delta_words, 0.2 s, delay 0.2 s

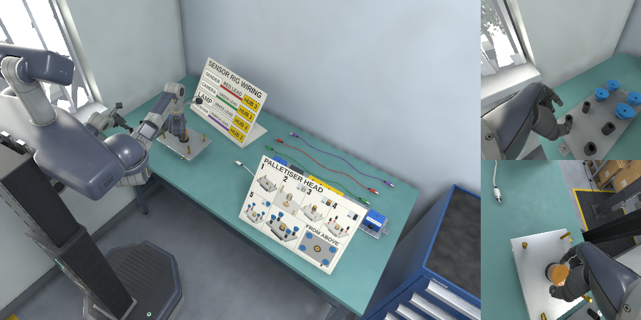R -229 1073 1082, -1 92 39, 4 39 -92, 33, tips 14 14 125, 15 79 125, 6 45 63, -10 43 56, -22 42 51. L -522 1091 1159, 44 84 32, 58 1 -82, 23, tips 15 -20 124, 15 -74 126, 6 -44 74, -10 -40 66, -21 -39 60. Base. Camera 1176, 3 76 65, 100 -4 0

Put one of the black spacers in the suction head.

R right 1 away 1 ccw 18 open 3t500498500i500504500m500499510r500498505l501498507 L right 0 close 1t500500500i500500500m500500499r500499500l499500499 B500500500
